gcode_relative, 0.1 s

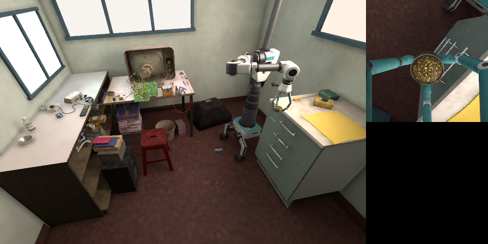R 545 -231 1007, 0 1 -100, 0 100 1, 53, tips 0 -32 198, 28 17 199, -29 17 199. Base. Camera 1373 -1194 1743, -76 21 -62, 29 96 -3

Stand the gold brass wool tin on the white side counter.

G91 G1 X0.9 Y-6.8 Z-0.1 A0.0 B0.0 C0.0 S38.6
